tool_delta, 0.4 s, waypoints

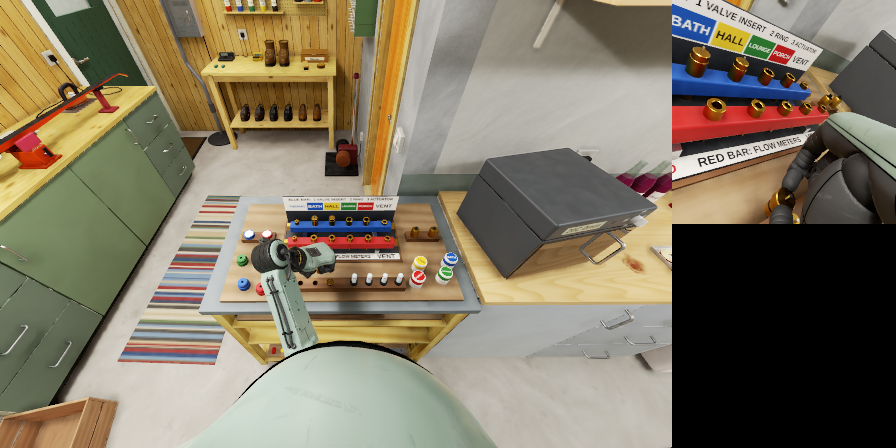R -54 709 418, 5 100 3, 81 -6 58, 7, tips 23 37 128, 24 73 131, 8 53 77, -13 50 69. Base. Head 7 49. Camera 1681, 0 75 66, 100 0 0

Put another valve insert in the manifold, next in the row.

R550587475500500500493t501509496i502492496m500501498r500501499 B500500501 E500500
